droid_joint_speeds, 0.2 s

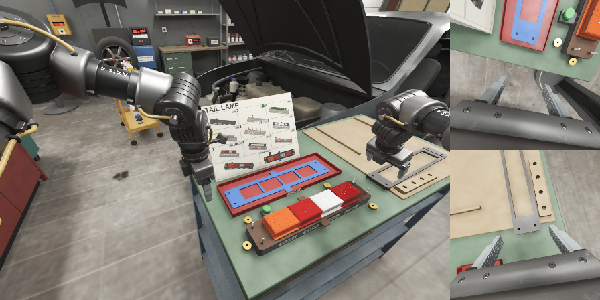R joints 100 28 -117 46 -73 -9 -14, 724 -502 107, 29 -44 -85, -84 -54 0, 96. L joints 120 17 -119 106 -59 20 -59, 515 120 140, 4 -7 -100, -85 -53 0, 75. Torso joints 765. Base. Camera 137 10 557, 80 10 -59, 12 -99 0

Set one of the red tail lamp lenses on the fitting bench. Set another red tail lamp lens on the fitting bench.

[0.24, 0.09, -0.04, 1.06, -0.32, 0.00, 0.92, 0.13, -0.08, -0.37, 0.10, -0.16, 0.23, -0.16, 0.27, 0.32, -0.009, 0.000, 0.000, 0.00]
